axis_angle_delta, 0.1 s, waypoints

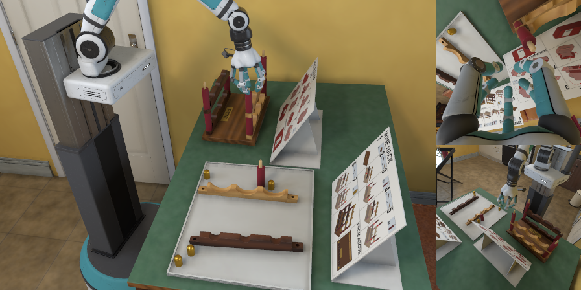R 592 155 296, 16 -4 -99, 95 26 15, 43, tips 0 -30 147, 28 -9 147, 17 24 147, -17 24 147, -28 -9 147. Base. Camera 1048 -1117 1043, -35 72 -60, 92 38 -7

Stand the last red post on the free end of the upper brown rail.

position: 1.3 -2.5 -1.5; rotation: 0.21 -0.62 0.76 1.3; gripper: 4.3; thumb: 0.0 0.1 0.0; index: 0.1 -0.1 0.0; middle: 0.0 0.0 0.0; ring: 0.0 0.0 0.0; little: 0.0 0.0 0.0
base: 0.0 0.1 0.0
